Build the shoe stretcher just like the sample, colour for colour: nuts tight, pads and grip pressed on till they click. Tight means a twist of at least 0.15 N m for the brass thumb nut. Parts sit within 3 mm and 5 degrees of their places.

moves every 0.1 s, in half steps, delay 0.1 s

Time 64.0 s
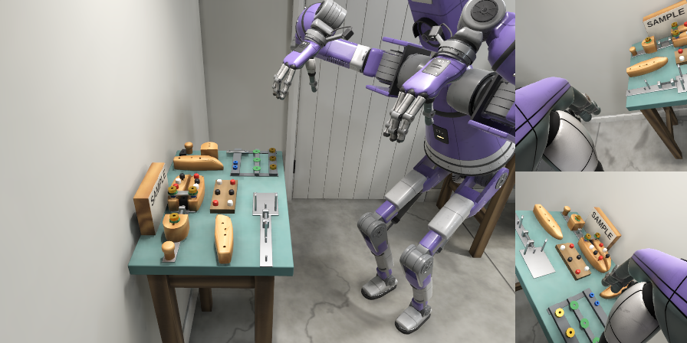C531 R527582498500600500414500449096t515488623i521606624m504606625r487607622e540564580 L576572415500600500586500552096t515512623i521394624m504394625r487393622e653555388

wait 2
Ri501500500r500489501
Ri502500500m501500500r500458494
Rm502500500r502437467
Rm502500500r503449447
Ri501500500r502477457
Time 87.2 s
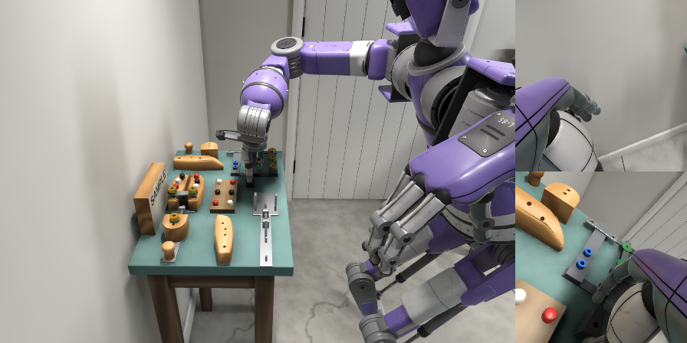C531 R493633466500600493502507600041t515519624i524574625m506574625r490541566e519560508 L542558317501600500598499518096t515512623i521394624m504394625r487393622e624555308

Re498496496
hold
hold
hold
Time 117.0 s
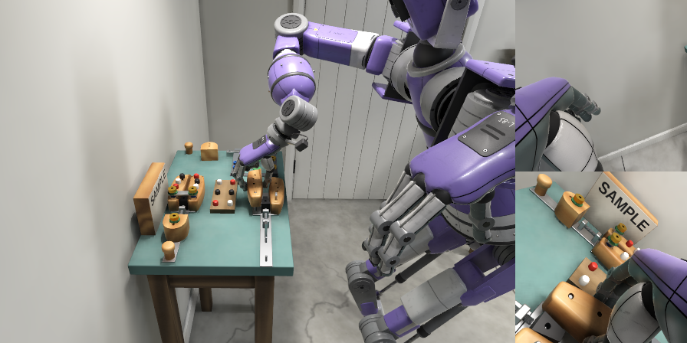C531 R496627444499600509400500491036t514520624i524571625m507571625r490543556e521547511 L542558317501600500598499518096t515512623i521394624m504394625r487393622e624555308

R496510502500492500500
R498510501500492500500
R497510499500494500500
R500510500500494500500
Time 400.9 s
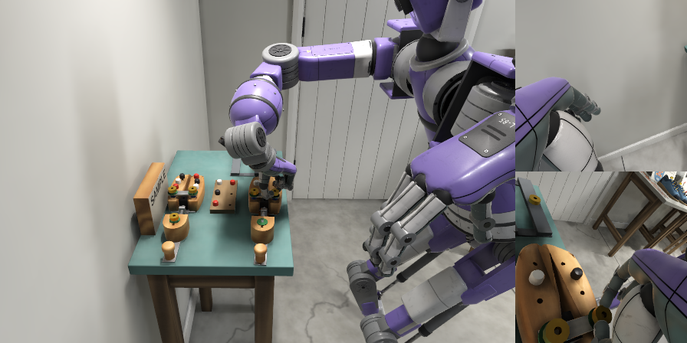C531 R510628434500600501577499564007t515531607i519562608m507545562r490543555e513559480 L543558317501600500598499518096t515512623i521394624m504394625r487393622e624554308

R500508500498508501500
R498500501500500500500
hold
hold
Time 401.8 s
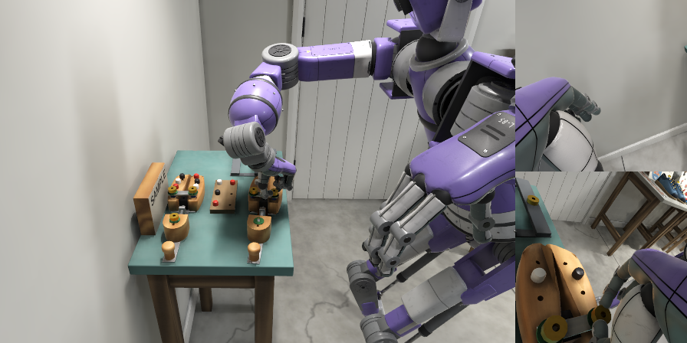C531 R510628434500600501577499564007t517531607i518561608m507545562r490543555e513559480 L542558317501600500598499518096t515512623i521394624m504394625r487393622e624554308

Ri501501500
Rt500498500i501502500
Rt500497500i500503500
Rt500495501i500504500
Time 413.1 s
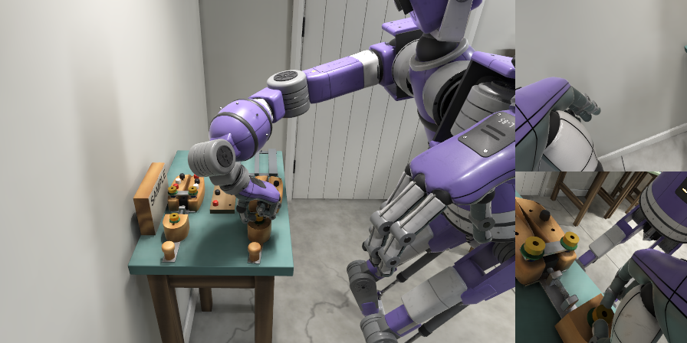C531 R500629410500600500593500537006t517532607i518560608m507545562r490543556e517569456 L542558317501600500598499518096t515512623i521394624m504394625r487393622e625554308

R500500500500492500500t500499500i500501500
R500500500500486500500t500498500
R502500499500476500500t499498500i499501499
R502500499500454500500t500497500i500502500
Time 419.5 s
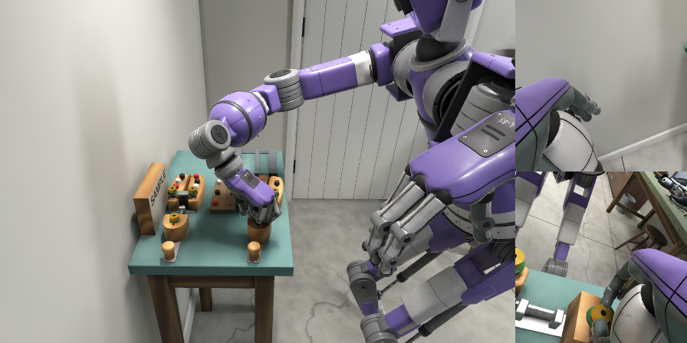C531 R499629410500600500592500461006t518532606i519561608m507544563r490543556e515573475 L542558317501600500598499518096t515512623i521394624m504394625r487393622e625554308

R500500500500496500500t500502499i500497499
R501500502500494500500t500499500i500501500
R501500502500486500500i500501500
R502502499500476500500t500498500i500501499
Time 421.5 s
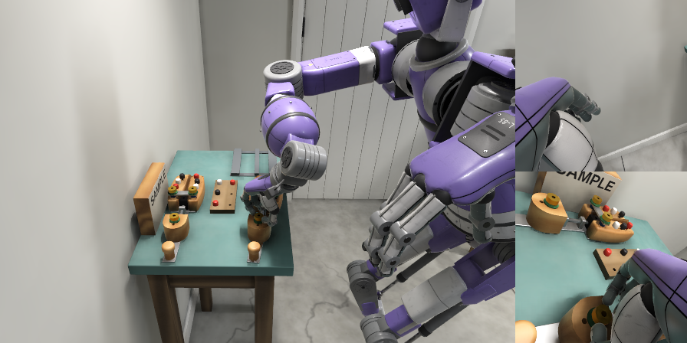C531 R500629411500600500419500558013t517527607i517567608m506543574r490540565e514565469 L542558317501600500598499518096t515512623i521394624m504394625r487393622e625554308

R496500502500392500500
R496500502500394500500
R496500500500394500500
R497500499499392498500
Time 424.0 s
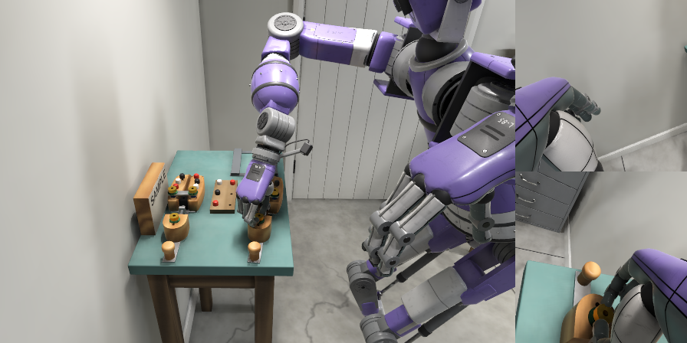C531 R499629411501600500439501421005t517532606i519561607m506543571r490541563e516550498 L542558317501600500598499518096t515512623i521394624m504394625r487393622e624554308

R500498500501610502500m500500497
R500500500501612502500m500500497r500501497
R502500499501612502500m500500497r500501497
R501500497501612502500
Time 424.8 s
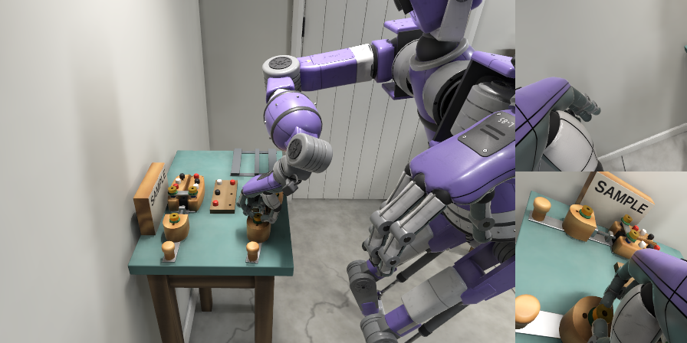C531 R499629411500600499423501564005t518532606i518560607m506543564r490542557e515568467 L542558317501600500598499518096t515512623i521394624m504394625r487393622e625554308

R504500498502612499500e508484427
R501500497503612501500e509476438
R501498497502610499500e510486452
R502498499500612500500e508498468
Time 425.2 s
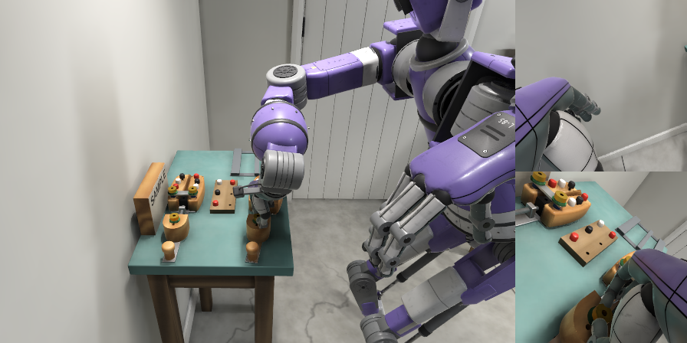C531 R500629411500600500495500600006t518532606i518560607m506544563r490543556e517565454 L542558317501600500598499518096t515512623i521394624m504394625r487393622e625554308

R500500500500612500500
R500500500500608500500e502512499
R500500500500608500500
R498500501500610500500
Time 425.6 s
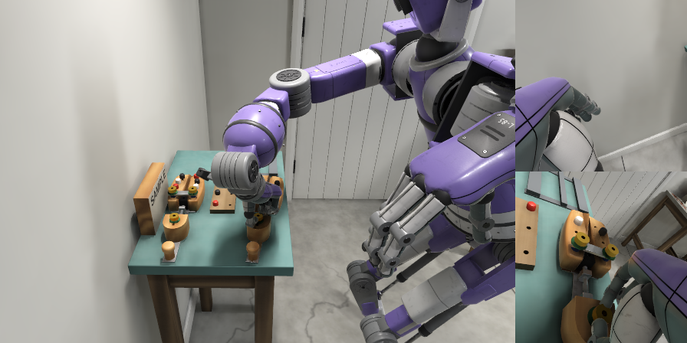C531 R500629410500600500570500572006t518532606i518560608m506544563r490543556e517568452 L542558317501600500598499518096t515512623i521394624m504394625r487393622e624554308

R498500501500608500500
R498500501498610501500
R498500501498610501500
R497498499498604501500
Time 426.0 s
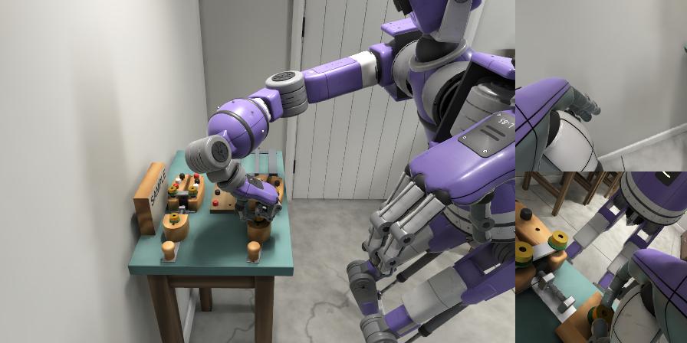C531 R500629410500600500600500500006t518532606i518560608m506544563r490543556e515572467 L542558317501600500598499518096t515512623i521394624m504394625r487393622e624554308

R498498501497568499500
R500498500
hold
hold
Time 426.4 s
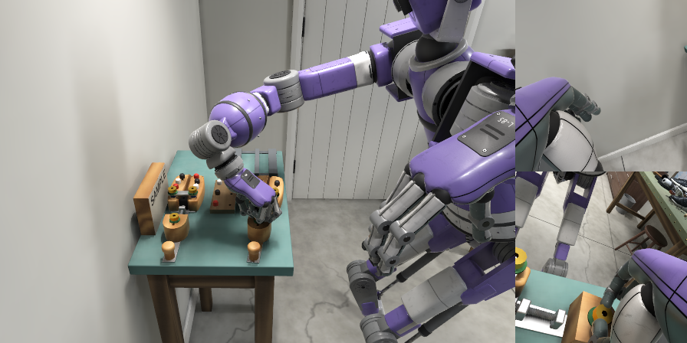C531 R499629410501600500592499461006t518532606i518561608m506544563r490543556e515574475 L542558317501600500598499518096t515512623i521394624m504394625r487393622e624554308

R500500500501496502500t501507496i501492496
R500500500501494502500t500503499i500497499
R502500499501486502500t500499500i500501500
R502500499500476500500t500498500
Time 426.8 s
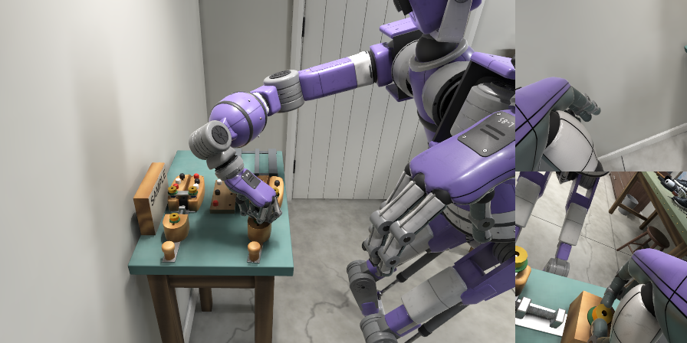C531 R499629410500600500593500464006t518532607i518561608m506544563r490543556e515574474 L542558317501600500598499518096t515512623i521394624m504394625r487393622e624554308

R501500497500454500500t500498500i501501500
R501500497500430500500t499498500i500502500
R502500499500412500500t499496500i499503500
R503500501501398502500i499503499
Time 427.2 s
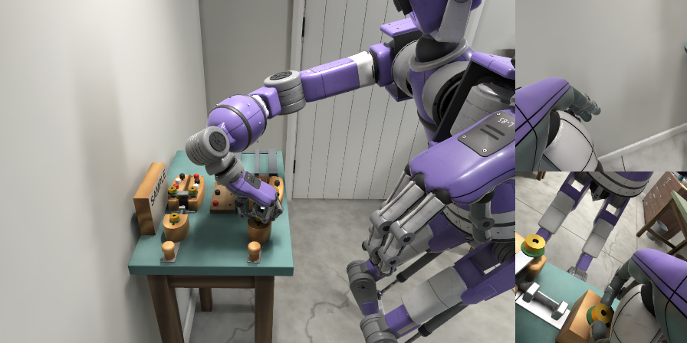C531 R500629409500600499600500503010t518529607i518564608m506544563r490543556e516571461 L542558317501600500598499518096t515512623i521394624m504394625r487393622e624554308

R503500503501392502500t500498499
R503500503501394502500t500501500m500499504r500498504
R503500503503392501500t500501500m500500506r500499505
R502500504503390501500m500500507r500499505
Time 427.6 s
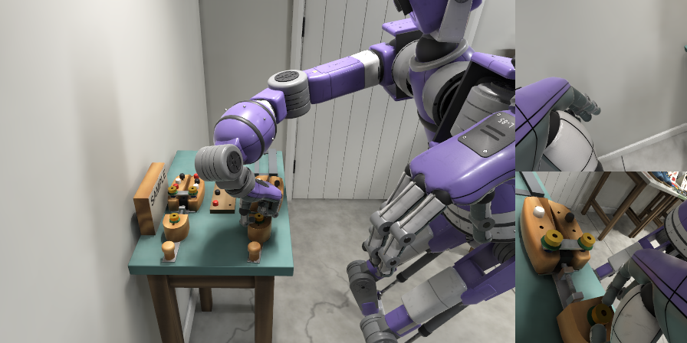C531 R500629410500600499568501573013t518527606i517566607m506544565r490542558e517567452 L542558317501600500598499518096t515512623i521394624m504394625r487393622e624554308

R500500504500394500500m500500506r500499505
R500500504500394500500m500500505r500499505e491488521
R500500504500392500500r500499504e491500534
R501500502500390500500m500500502e491508545
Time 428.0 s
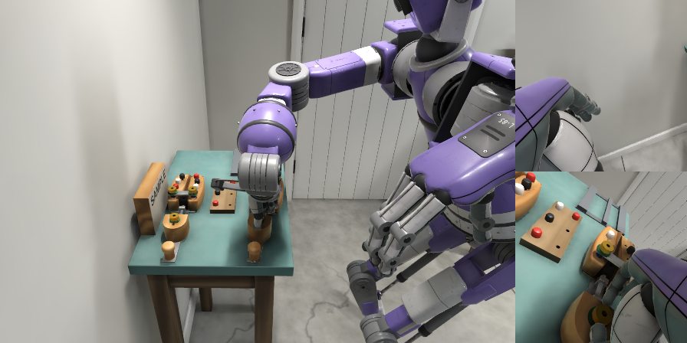C531 R500629411500600500495500600013t518527606i517566607m506544573r490541565e516564456 L542558317501600500598499518096t515512623i521394624m504394625r487393622e624554308

R499500503500394500500e491518556
R496500502500396500500e493518566
R496500502500394500500
R496498502500392500500
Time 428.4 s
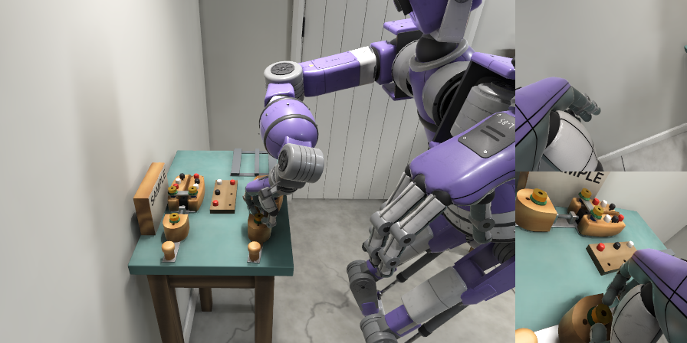C531 R500629411501600500426501567013t518527606i517566607m506544574r490540566e514565469 L542558317501600500598499518096t515512623i521394624m504394625r487393622e625554308

R496500502500390500500
R496500502500390500500
R496500500499392498500
R497500499499394498500
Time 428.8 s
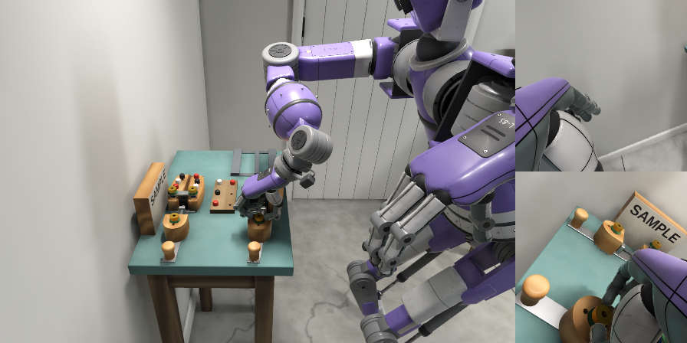C531 R499629411500600501400500493013t518527606i517566607m506544574r490540566e513556486 L542558317501600500598499518096t515512623i521394624m504394625r487393622e625554308

R497500499497392499500
R497500499497394499500
R495500498497402499500
R498500496498416496500
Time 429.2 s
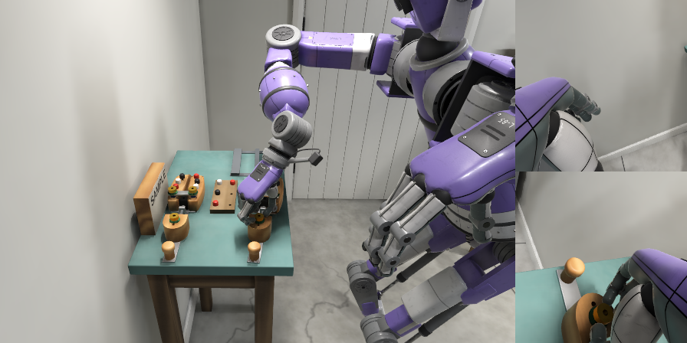C531 R499630411500600501435501424013t518527606i517566607m506544574r490540566e516547498 L542558317501600500598499518096t515512623i521394624m504394625r487393622e625554308

R497498497499434498500e501414456
R492494497498466501500
R493496499
hold
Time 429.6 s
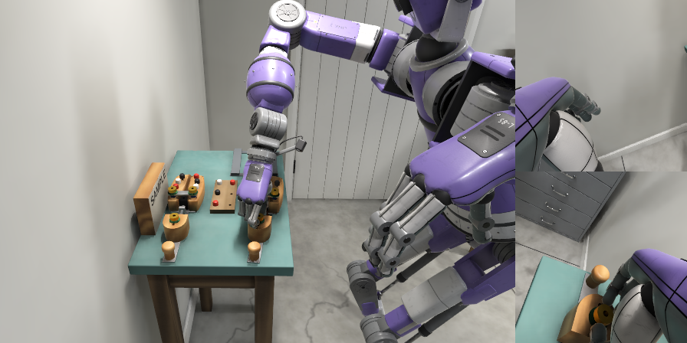C531 R499629411499600501469501405013t518527606i517566607m506544574r490540566e516535492 L542558317501600500598499518096t515512623i521394624m504394625r487393622e625554308

hold
R500500500499502498500t500505500i500496500
hold
R498502501i501495500
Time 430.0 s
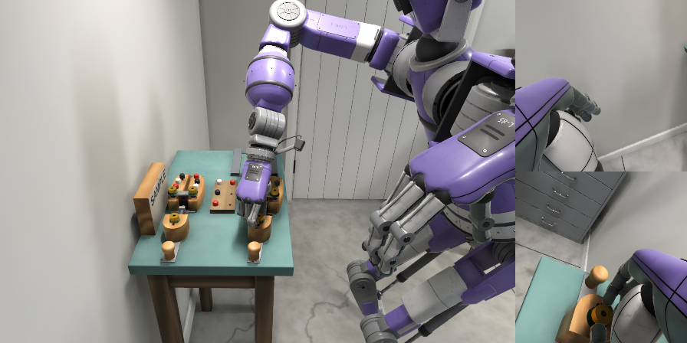C531 R499629411500600500469500405010t518529607i518565608m506544574r490540566e516535492 L542558317501600500598499518096t515512623i521394624m504394625r487393622e624554308

R498502501500504500500t500498500i501495501
R500500500500508500500i500498500
R502500499500516500500t500502498i500497498r500500499
R503502501500534500500t501508497i501494496m500500497r500500497
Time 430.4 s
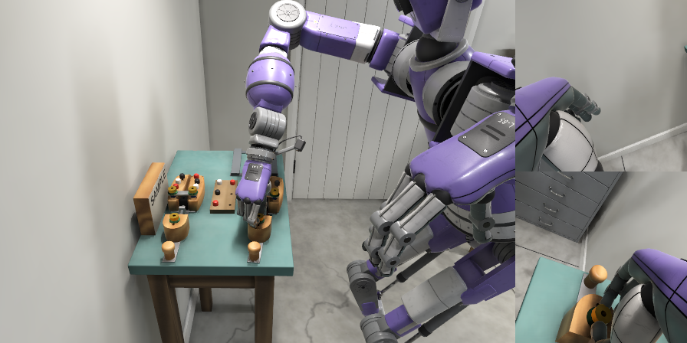C531 R499629411500600500465500406009t517528607i518561608m506544574r490540566e516539494 L542558317501600500598499518096t515512623i521394624m504394625r487393622e625554308

R501502502500558500500t501511496i502491495
R501500502500584500500m500500497r500500497
R500500500500600500500t502510496i502490495m500500497r500500497e492560475
R500500500499612503500m500500497
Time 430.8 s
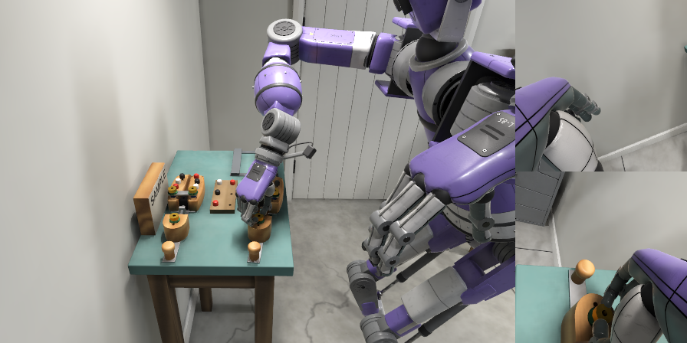C531 R499630411501600500425501434005t517532606i519561607m506544571r490540562e515553496 L542558317501600500598499518096t515512623i521394624m504394625r487393622e625554308

R499500498501612502500i501490496m500500497r500501497
R501500497501610502500m500500497r500501497
R501500497503612501500
R502500499503612501500m500500497r500501497e500532402
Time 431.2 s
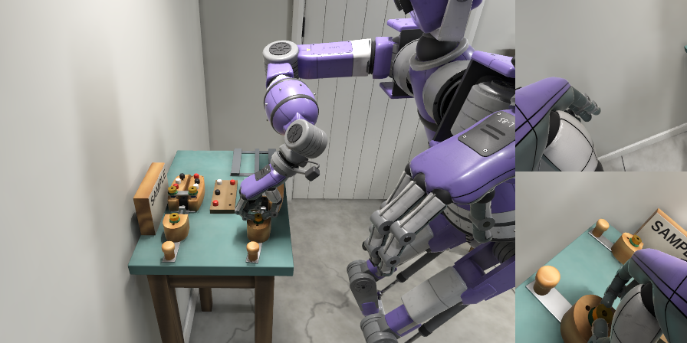C531 R499629411500600499400501509005t518532606i518561607m506544567r490541559e513563479 L542558317501600500598499518096t515512623i521394624m504394625r487393622e625554308

R504500498502612499500e503508403
R501500497503612501500e511528417
R501500497503610501500m500501498r500501499e515528427
R504500498502610499500e512500436
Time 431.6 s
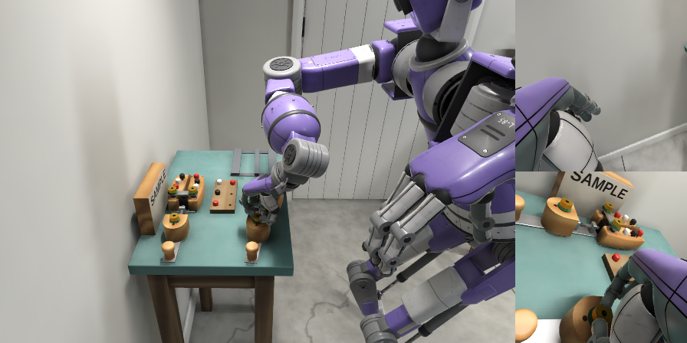C531 R499629411500600499439500579005t518532606i518561608m506544564r490542556e515568462 L542558317501600500598499518096t515512623i521394624m504394625r487393622e624554308

R502500499502610499500e510482442
R502500499500612500500e509486455
R502500499500612500500e508498468
R500500500500608500500
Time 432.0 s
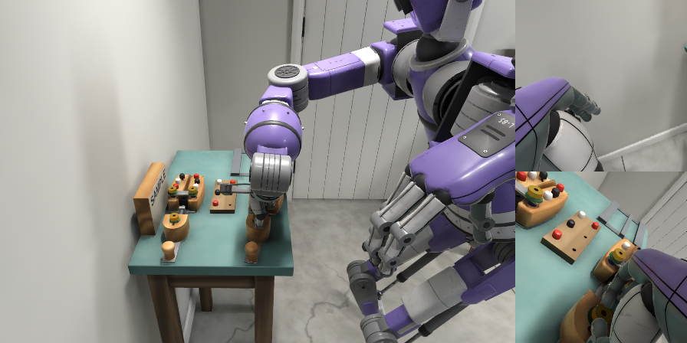C531 R500629410499600500516500599006t518532606i518561608m506545563r490543556e517566452 L542558317501600500598499518096t515512623i521394624m504394625r487393622e625554308

R500500500499608498500
R500500500500610500500
R500500500500610500500e492510534
R498500501498610501500
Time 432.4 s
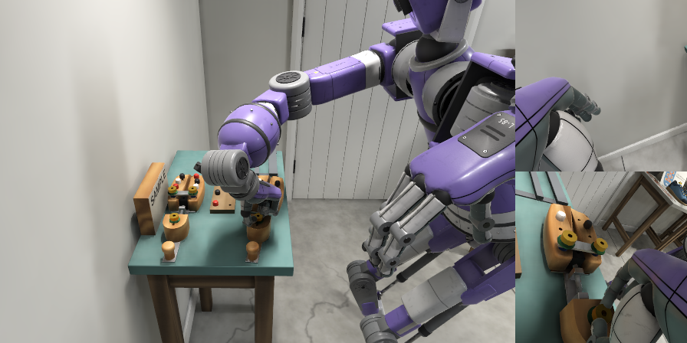C531 R500629410500600501583500556006t518532606i518561608m506545563r490543556e517569454 L542558317501600500598499518096t515512623i521394624m504394625r487393622e624554308

R498500501498610501500
R498500501498610501500
R497500499497602499500
R497498499497564499500
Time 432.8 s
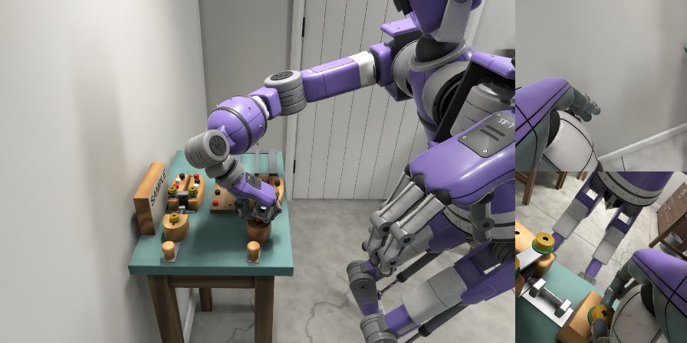C531 R499629410500600501598501479006t518532606i518561608m506545563r490543556e515573472 L542558317501600500598499518096t515512623i521394624m504394625r487393622e624554308

R500498500498524501500
R500498500498504501500
hold
Rt500507497i502492496
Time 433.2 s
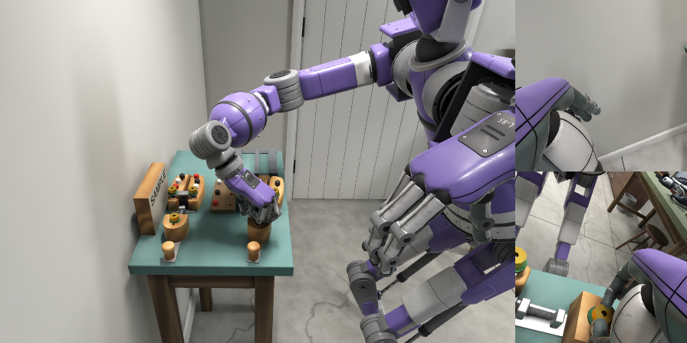C531 R499629410500600500592500461006t518532606i518561608m506545563r490543556e515574475 L542558317501600500598499518096t515512623i521394624m504394625r487393622e624554308

R500500500500498500500t500502499i501497499
R500500500500494500500t500499500i500501500
R502500499500486500500t500498500
R502502499498474501500t500498500i499501499
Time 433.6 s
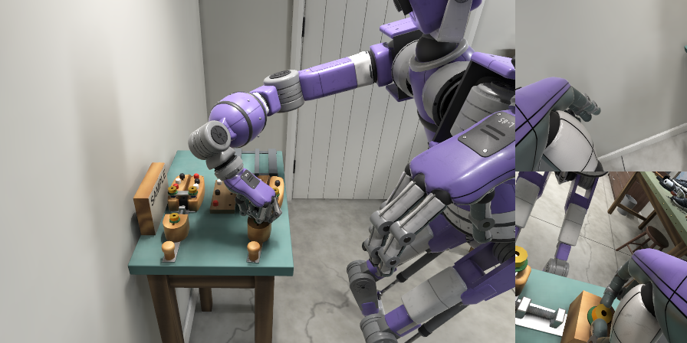C531 R499629410501600500593500464007t518531607i518562608m506545563r490543556e515574474 L542558317501600500598499518096t515512623i521394624m504394625r487393622e624554308

R502502499499454503500t500498500i500502500
R502500499501430502500t500496500i500504500
R502500499502410499500
R502500499500398500500m500500501
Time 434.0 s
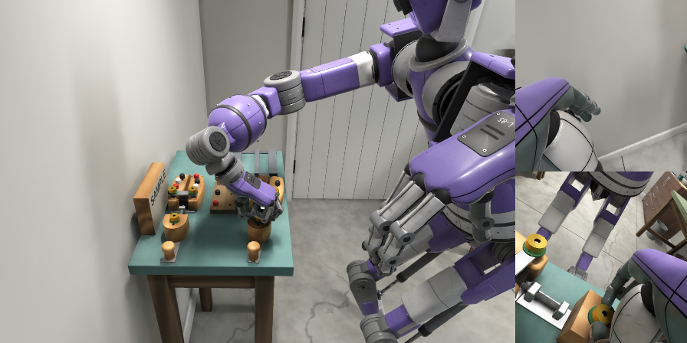C531 R500629410500600499600500503013t518527607i518565608m506545563r490543556e516571461 L542558317501600500598499518096t515512623i521394624m504394625r487393622e624554308

R504500500501392502500t499501500m500499505r500498505
R503498503501390502500m500500506r500497506
R502498504501392502500m500500506r500498508
R502500504503392501500m500500506
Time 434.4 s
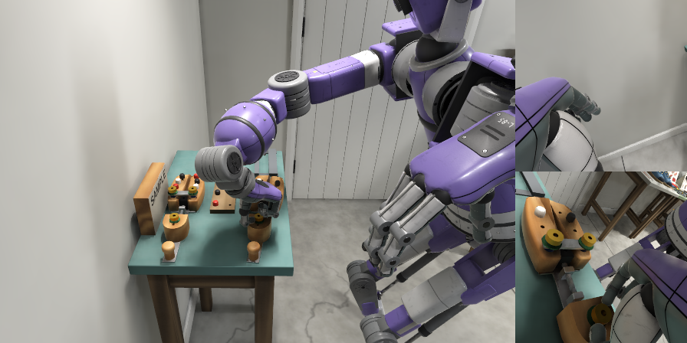C531 R500629410500600499568500573013t518527607i518566608m506544568r490541561e517567452 L542558317501600500598499518096t515512623i521394624m504394625r487393622e624554308

R502500504503390501500m500499505r500500504
R500500504500392500500e491488521
R500500504500394500500m500500502e491502536
R499500503500392500500e491510545
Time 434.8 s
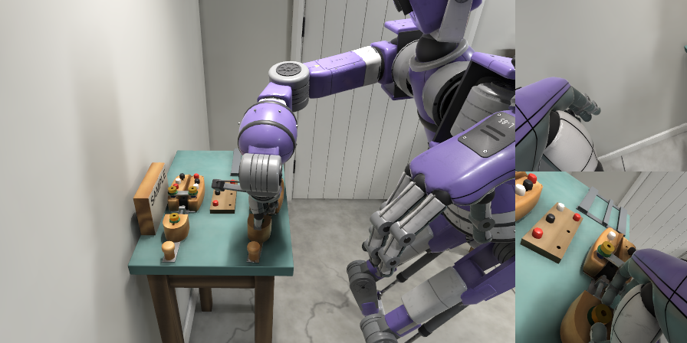C531 R500629411500600500495500600012t517528607i518566608m506543573r490540565e516564456 L542558317501600500598499518096t515512623i521394624m504394625r487393622e625554308

R499500503500394500500e491518556
R499502503500396500500e492518568
R496500502500394500500
R494500502500390500500e491468576
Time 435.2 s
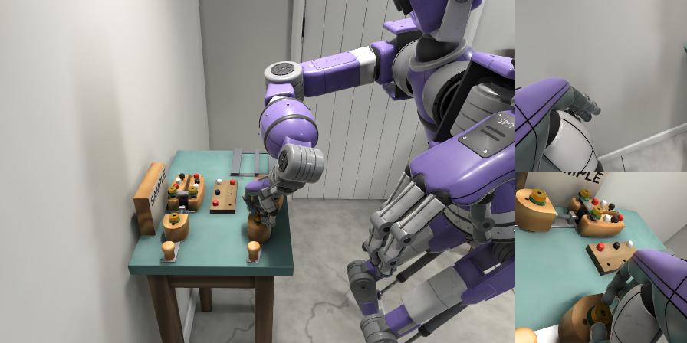C531 R500630411500600500425500566012t517528607i518566608m506544574r490540566e514565469 L542558317501600500598499518096t515512623i521394624m504394625r487393622e625554308

R496500502500392500500
R498500501500394500500
R496500500500394500500
R496500500499392498500
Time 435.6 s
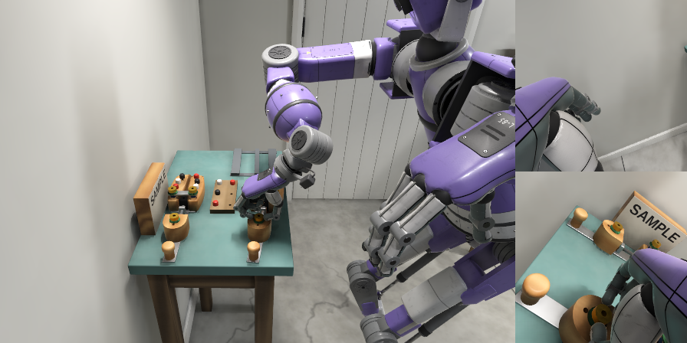C531 R499630412500600501400500493012t517528607i518566608m506544574r490540566e513557486 L542558317501600500598499518096t515512623i521394624m504394625r487393622e625554308

R497500499499392498500
R497500497497394499500e514450553
R497500497497402497500
R498498496498412496500
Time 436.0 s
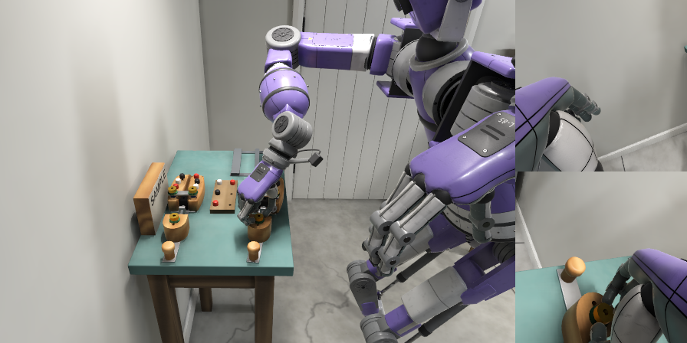C531 R499630411499600501435500424012t517528607i518566608m506544574r490540566e516547497 L542558317501600500598499518096t515512623i521394624m504394625r487393622e625554308

R497496497497432499500
R492496497497468499500
R493498499
hold
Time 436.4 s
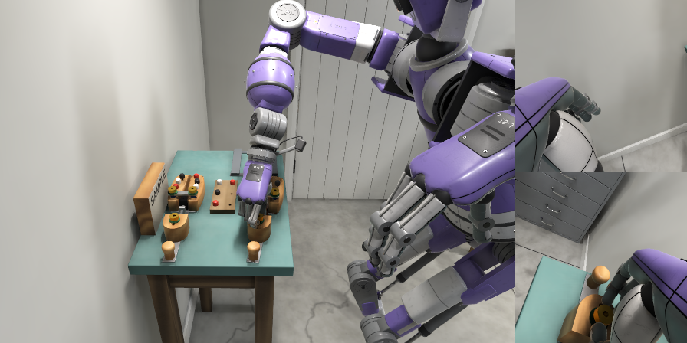C531 R499629411500600500469500405012t517528607i518566608m506544574r490540566e516535491 L542558317501600500598499518096t515512623i521394624m504394625r487393622e625554308

hold
Rt500505500i500495500
R498500501498502501500
Ri500495500
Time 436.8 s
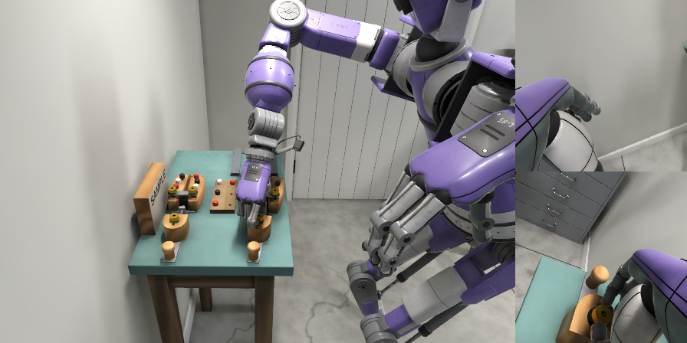C531 R499629411500600500469500405008t517530607i518563608m506544574r490540566e516536492 L542558317501600500598499518096t515512623i521394624m504394625r487393622e625554308

R500500500500504500500t500498499i501494499
R502500499502508499500t500500499i501497499
R502500499500516500500t500505497i501494497m500500498r500500498
R503502501500534500500t501510496i501492495m500500497r500500497
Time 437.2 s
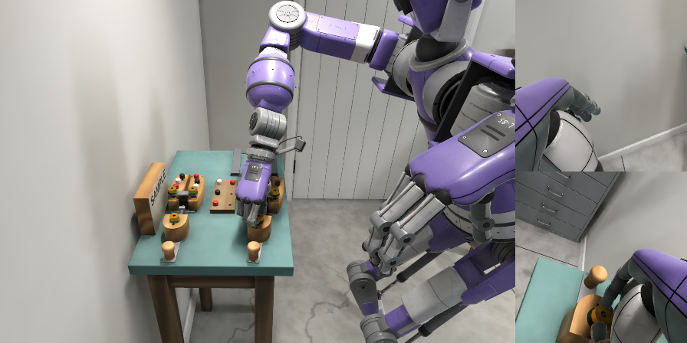C531 R499629411500600500462500407007t517530606i518561608m506544574r490540565e516539495 L542558317501600500598499518096t515512623i521394624m504394625r487393622e625554308

R503502501500556500500t501510495i501491494m500500497
R500500500500584500500t502511496i502489495m500500497r500500497e497568508
R500498500501602502500m500500497r500500497
R500498500501612502500m500500497
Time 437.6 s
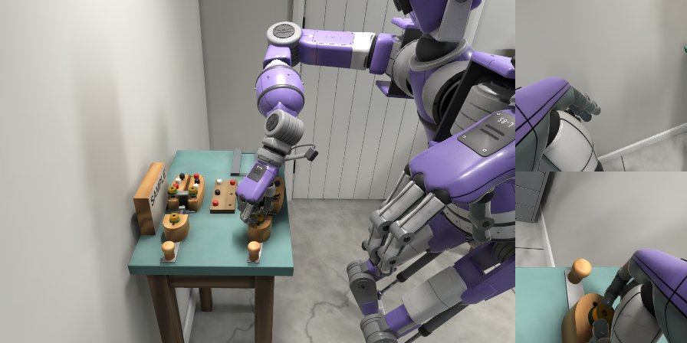C531 R499630411501600500419501442005t517531606i518560608m506544570r490540561e515553496 L542558317501600500598499518096t515512623i521394624m504394625r487393622e625554308

R499500498501610502500m500500497r500501497
R501500497501610502500
R502500499501612502500m500500497r500501497
R502500499503614501500e501534404
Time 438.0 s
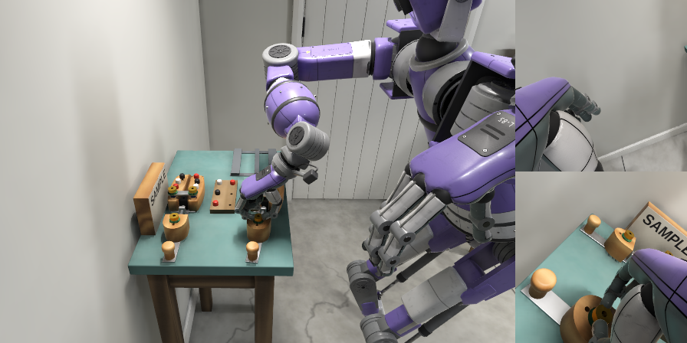C531 R499629411500600499402500518005t517532607i518560608m506544567r490541558e513563480 L542558317501600500598499518096t515512623i521394624m504394625r487393622e624554308

R501500497502614499500m500500497r500501498
R503500497502610499500e512532419
R504500498502612499500e511512424
R504500498502612499500m500501499r500501499e509488424
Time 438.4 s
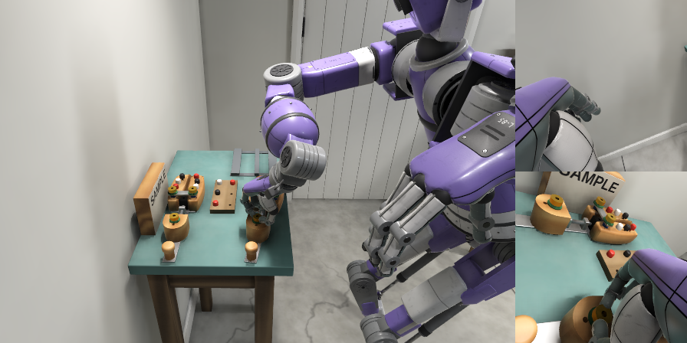C531 R499630411500600499447501585005t517532607i518560608m506544564r490542556e515568463 L542558317501600500598499518096t515512623i521394624m504394625r487393622e624554308

R501500497502612499500e509476440
R501500497502610499500e510486450
R501500497500610500500e509500466
R499500498500610500500
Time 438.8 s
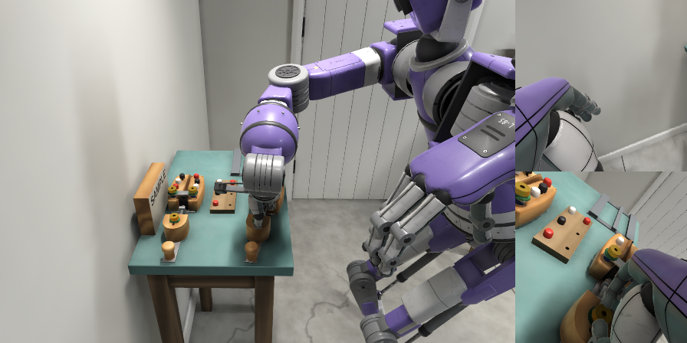C531 R500629410500600500526500597006t518532607i518560608m506545563r490543555e517566452 L542558317501600500598499518096t515512623i521394624m504394625r487393622e624554308

R500500500500610500500e503512497
R500500500500610500500
R500500500500608500500
R498500501500608500500
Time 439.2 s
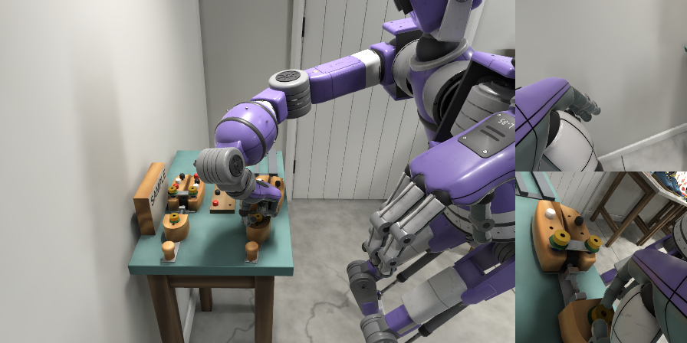C531 R500630410500600500588500547006t517532607i518560608m506545563r490543555e517569454 L542558317501600500598499518096t515512623i521394624m504394625r487393622e625554308

R498500501500608500500
R498500501500608500500
R498500501498602501500
R498498501498566501500
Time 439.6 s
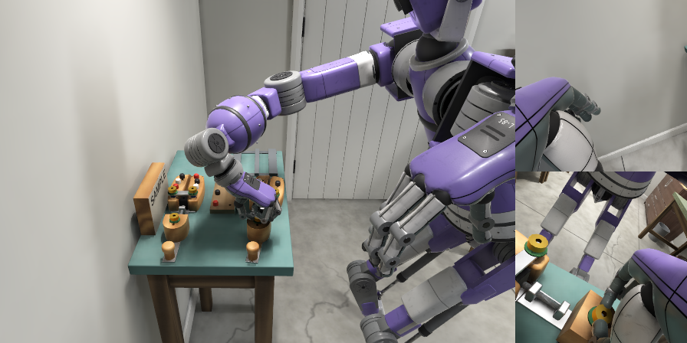C531 R499630410500600501596500471006t517532607i518560608m506545563r490543555e515573471 L542558317501600500598499518096t515512623i521394624m504394625r487393622e625554308

hold
hold
hold
R500500500498496501500t501508496i501492496
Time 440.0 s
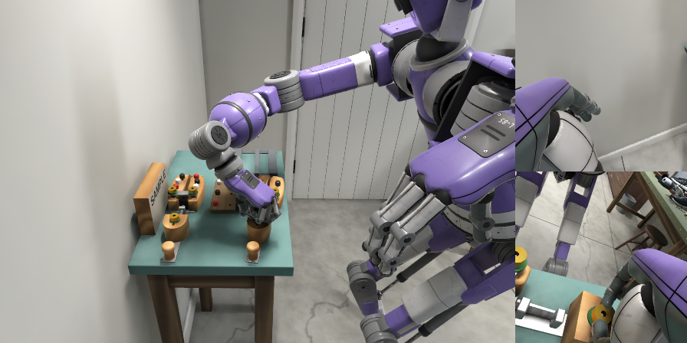C531 R499630410500600500592500461006t517532607i518560608m506545563r490543555e516574475 L542558317501600500598499518096t515512623i521394624m504394625r487393622e625554308

R500500500498494501500t500503499i500497499
R500500500500486500500t500499500i500501500
R500500500500476500500t500498500
R502500499500454500500t500498500i500501499
